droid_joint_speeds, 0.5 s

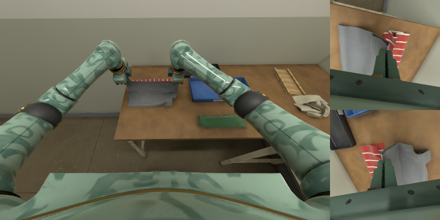R joints 66 11 -58 81 75 -117 1, 591 -59 122, 35 -1 -94, -94 -2 -35, 2. L joints 60 30 -49 92 80 -114 -10, 588 203 122, 34 1 -94, 94 1 34, 2. Torso joints 324. Base. Head 0 58. Camera 140 0 546, 53 0 -85, 0 -100 0

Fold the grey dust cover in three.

[0.02, -0.10, -0.03, -0.39, -0.27, 0.41, -0.35, 0.97, 0.01, -0.13, -0.01, -0.37, -0.26, 0.33, -0.33, 0.98, 0.000, 0.000, 0.000, 0.000, 0.00, 0.00]
